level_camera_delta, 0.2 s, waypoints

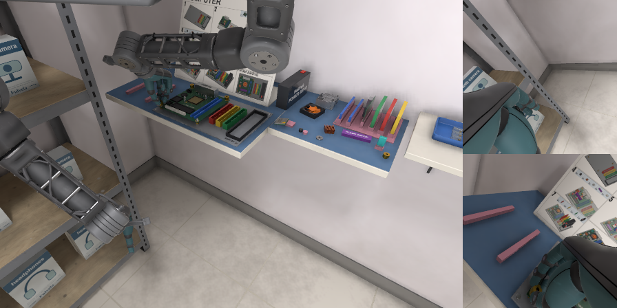R -229 448 805, -1 100 -1, 36 1 93, 5, tips 15 37 123, 24 57 125, 6 58 124, -10 40 60. L -307 732 498, 0 100 -1, 34 -1 -94, 96, tips 15 12 123, 21 -106 124, 4 -106 125, -13 -107 122. Camera 1364, 0 64 77, 100 0 0

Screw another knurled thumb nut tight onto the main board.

R501499500500500500495t503520492i497489496m500488494r500500498 L500500500
